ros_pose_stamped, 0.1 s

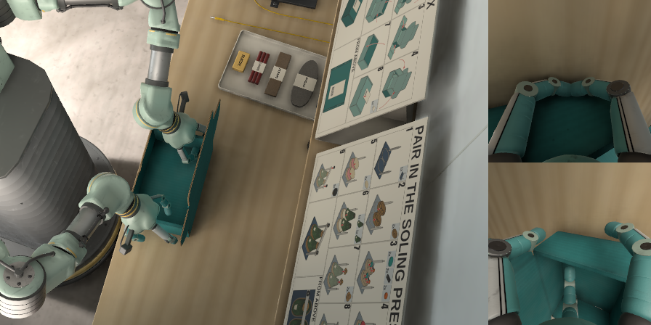R 538 -74 74, 42 3 -91, -82 43 -37, 84, tips 0 -45 146, 52 30 147, -39 23 147. L 531 190 5, 41 14 -90, 70 59 41, 4, tips 0 8 133, 3 -1 134, -17 -8 128. Base. Camera 804 -390 1593, -8 34 -94, 94 33 4
right_pose: {position: {x: 0.5381, y: -0.0738, z: 0.0737}, orientation: {x: -0.523, y: 0.824, z: -0.101, w: 0.192}}
right_gripper: {position: 0.0839}
right_thumb: {thumb_x: 0.0000, thumb_y: -0.0448, thumb_z: 0.1463}
right_index: {index_x: 0.0519, index_y: 0.0301, index_z: 0.1470}
right_middle: {middle_x: -0.0389, middle_y: 0.0226, middle_z: 0.1467}
left_pose: {position: {x: 0.5310, y: 0.1901, z: 0.0053}, orientation: {x: 0.425, y: 0.878, z: 0.157, w: 0.156}}
left_gripper: {position: 0.0039}
left_thumb: {thumb_x: 0.0000, thumb_y: 0.0076, thumb_z: 0.1332}
left_index: {index_x: 0.0034, index_y: -0.0010, index_z: 0.1340}
left_middle: {middle_x: -0.0168, middle_y: -0.0084, middle_z: 0.1283}
base: {forward: 0.0000, left: 0.0000, turn_left: 0.000}

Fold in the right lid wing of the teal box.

right_pose: {position: {x: 0.5345, y: -0.0969, z: 0.1128}, orientation: {x: -0.544, y: 0.817, z: -0.060, w: 0.184}}
right_gripper: {position: 0.0740}
right_thumb: {thumb_x: 0.0000, thumb_y: -0.0446, thumb_z: 0.1464}
right_index: {index_x: 0.0397, index_y: 0.0230, index_z: 0.1464}
right_middle: {middle_x: -0.0393, middle_y: 0.0223, middle_z: 0.1463}
left_pose: {position: {x: 0.5318, y: 0.1892, z: -0.0026}, orientation: {x: 0.425, y: 0.877, z: 0.159, w: 0.158}}
left_gripper: {position: 0.0075}
left_thumb: {thumb_x: 0.0000, thumb_y: -0.0086, thumb_z: 0.1199}
left_index: {index_x: -0.0201, index_y: 0.0115, index_z: 0.1107}
left_middle: {middle_x: -0.0031, middle_y: -0.0016, middle_z: 0.1198}
base: {forward: 0.0001, left: 0.0000, turn_left: 0.000}
